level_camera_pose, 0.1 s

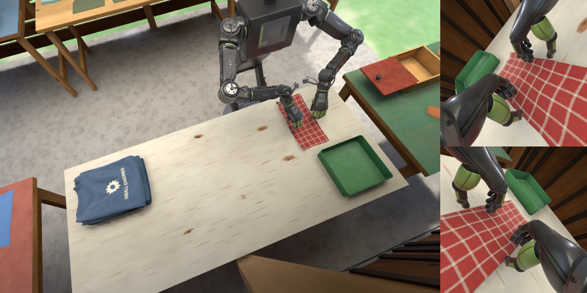R 373 1093 673, 1 100 1, 72 0 -69, 37, tips 15 21 125, 21 73 125, 4 73 125, -13 74 122, -28 76 109. L 495 1096 731, 0 100 0, 12 0 99, 38, tips 15 -20 124, 21 -73 125, 4 -73 126, -12 -74 121, -28 -75 109. Base. Camera 1138, -4 90 43, 100 4 0
R593773418501600501572500431037t500500500i500500500m500500500r500500500l500500500 L624774433500600500512500599038t500500500i500500500m500500500r500500500l500500500 B500500500

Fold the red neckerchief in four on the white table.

R593776418r500499500l500501500 L624776433500600500512500599038t500500501r499500500
